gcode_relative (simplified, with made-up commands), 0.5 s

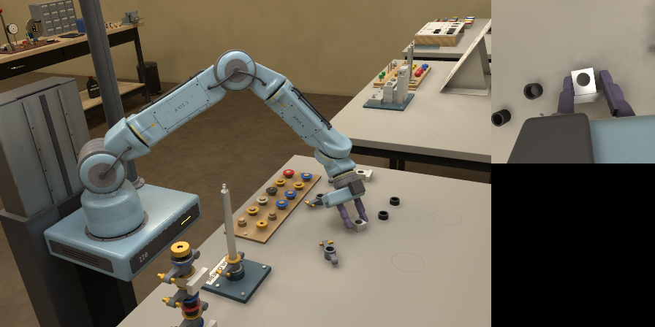R 644 268 22, 53 -37 -76, -58 -82 0, 36. Base. Camera 911 -698 666, -47 77 -43, 87 49 -9

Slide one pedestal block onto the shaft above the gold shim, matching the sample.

G91 G1 X0.0 Y0.0 Z0.0 A0.0 B0.0 C0.0 S19.2
